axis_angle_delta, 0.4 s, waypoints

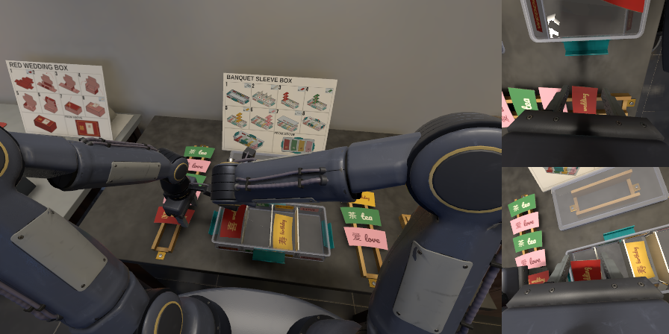R 387 90 133, 48 4 -88, -14 -98 -12, 58. L 352 242 54, 1 0 -100, -99 11 -1, 63. Base. Camera 49 12 654, 65 9 -76, 13 -99 0

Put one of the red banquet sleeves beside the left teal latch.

right position: 0.5 1.8 -0.5; rotation: -0.15 -0.32 0.93 4.1; gripper: 5.3
left position: 0.0 0.1 -0.2; rotation: 0.74 -0.50 0.46 0.2
base: 0.0 0.0 0.0
